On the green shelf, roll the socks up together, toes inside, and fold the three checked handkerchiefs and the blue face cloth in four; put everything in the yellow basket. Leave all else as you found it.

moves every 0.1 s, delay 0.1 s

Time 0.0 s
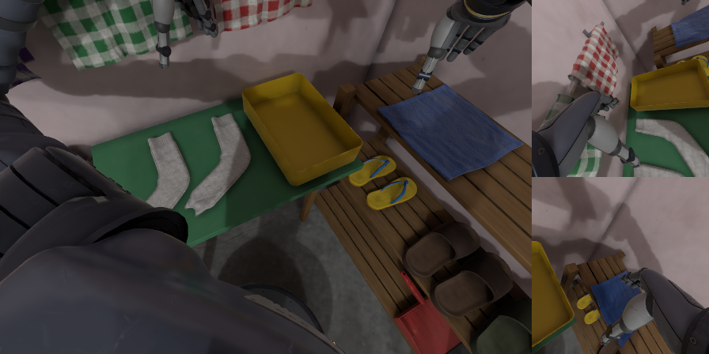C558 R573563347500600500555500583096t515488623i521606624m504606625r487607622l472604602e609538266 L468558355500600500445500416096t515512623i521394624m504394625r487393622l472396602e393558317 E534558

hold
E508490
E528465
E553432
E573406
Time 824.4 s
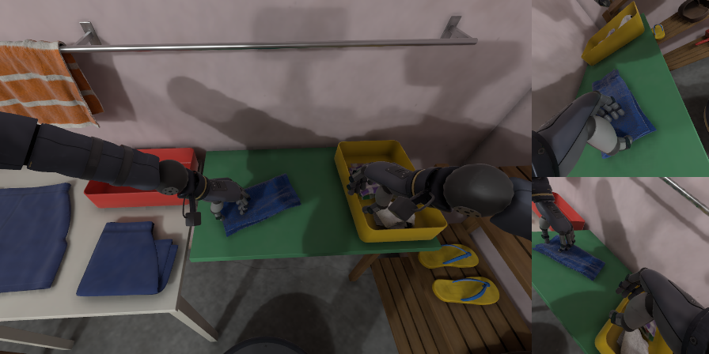C550 R555609328487599509461486591033t515523624i521571625m504571625r488572622l472574610e638565256 L479642338502600501409502458042t515481624i521425625m504424625r488424621l473422609e402541304 E500550

L500502500
L500502500
hold
L500502500i500499500
L500503500
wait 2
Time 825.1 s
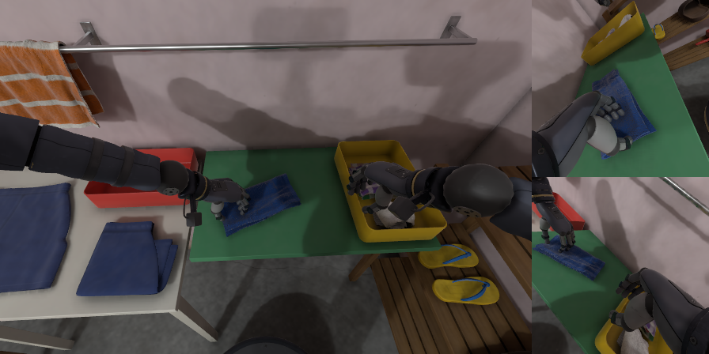C550 R555609328487599509461486591033t515523624i521571625m504571625r488572622l472574610e638565256 L479642338502600501409502458042t515482624i521425625m504425625r488424621l473422609e402542304 E500550

hold
Lm499499500e498504499
Li500498500e492514496
Le484523491
Lm500499501e483529488
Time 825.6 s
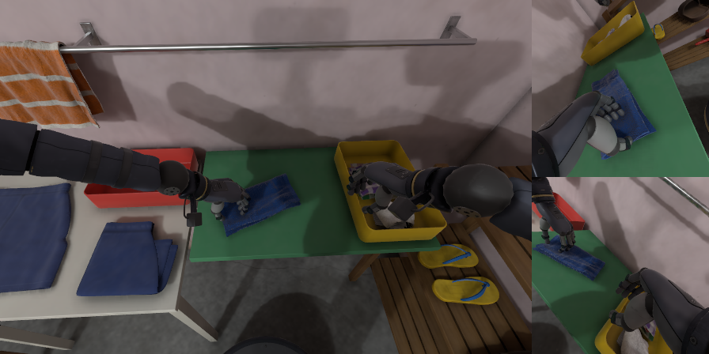C550 R555609328487599509461486591033t515523624i521571625m504571625r488572622l472574610e638566256 L479643338501600501409502458042t515482624i521425625m503425625r488424621l473422609e400545303 E500550

Le485530488
Le486529487
Le489531487
Le491530487
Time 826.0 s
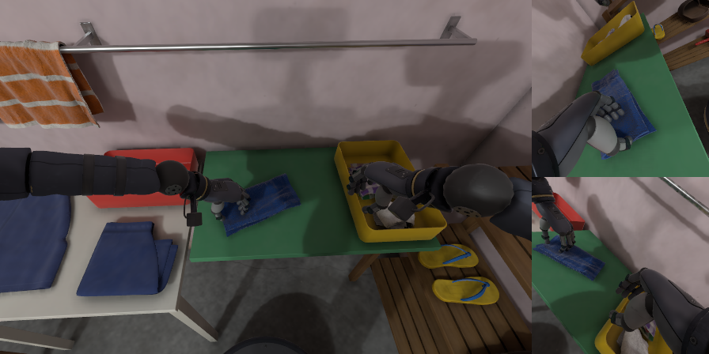C550 R555609328487599509461486591033t515523624i521571625m504571625r488572622l472574610e638565256 L479643338502600501409502458042t515482624i521425625m504425625r488424621l473422609e393556298 E500550

Le492527487
Le495529487
L500502500t501500500m501499500e496528487
Lm501498500e498528487
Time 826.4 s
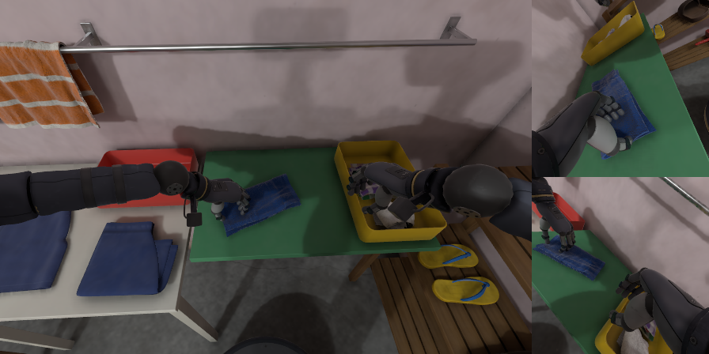C550 R555609328487599509461486591033t515523624i521571625m504571625r488572622l472574610e638565256 L479643338502600501409502458042t515482624i521425625m504425625r488424621l473422609e390569292 E500550

Le500528487
Li500498501e501528487
Le501520490
hold
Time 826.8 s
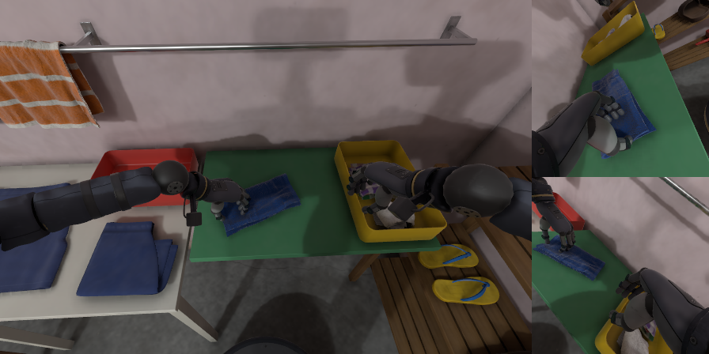C550 R555609328487599509461486591033t515523624i521571625m504571625r488572622l472574610e638565256 L479642338502600501409502458042t515481624i521424626m505424625r488424621l473422609e390580287 E500550

Li500499500
Lm499499500
hold
Lt500498500i500502500m499501500r500502500l500502500
Lt500495499i500503499m500501500r500506500l500506500
L501503500499501499500t501488498i500507499m500503500
